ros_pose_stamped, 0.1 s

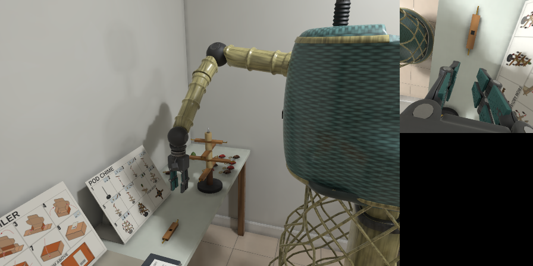R 622 57 171, 2 3 -100, 100 0 2, 36. Base. Camera 49 1016 803, 41 -85 -33, -91 -42 -4
pose: {position: {x: 0.6219, y: 0.0569, z: 0.1714}, orientation: {x: -0.706, y: -0.708, z: -0.020, w: 0.004}}
gripper: {position: 0.0364}
base: {forward: 0.0000, left: 0.0000, turn_left: 0.000}

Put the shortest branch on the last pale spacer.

pose: {position: {x: 0.6213, y: 0.1033, z: 0.1292}, orientation: {x: -0.687, y: -0.726, z: -0.011, w: 0.003}}
